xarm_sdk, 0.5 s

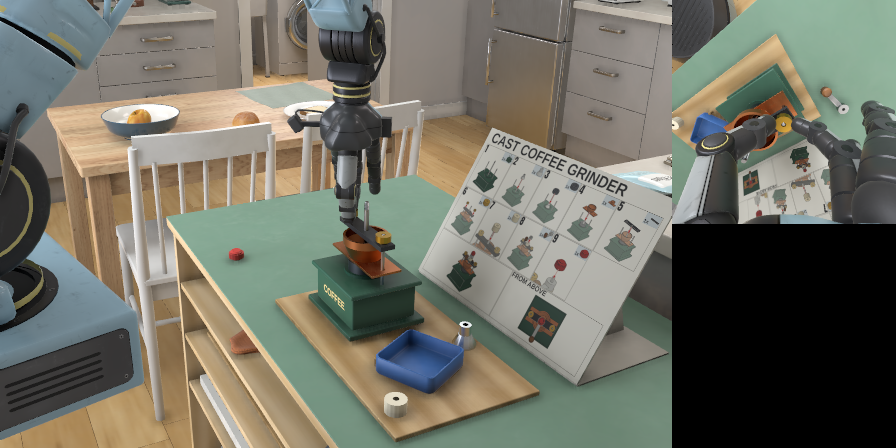R 701 210 970, 0 0 -100, 74 67 0, 19, tips 0 -22 175, 30 104 172, 0 20 177, -30 100 175. Camera -69 -703 1445, 58 71 -39, 78 -63 0
arm.set_servo_cartesian([701.5, 210.4, 970.4, -179.9, 0.1, 132.3])
arm.set_gripper_position(106)
arm.move_thumb(0.0, -22.5, 175.2)
arm.move_index(30.3, 104.2, 171.9)
arm.move_middle(0.0, 19.7, 177.0)
arm.move_ring(-30.3, 99.6, 174.6)

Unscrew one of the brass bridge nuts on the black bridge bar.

arm.set_servo_cartesian([702.3, 210.1, 970.3, -180.0, 0.1, 113.0])
arm.set_gripper_position(126)
arm.move_thumb(0.0, -24.9, 175.4)
arm.move_index(30.3, 104.7, 172.0)
arm.move_middle(0.0, 21.0, 177.3)
arm.move_ring(-30.3, 103.6, 172.6)
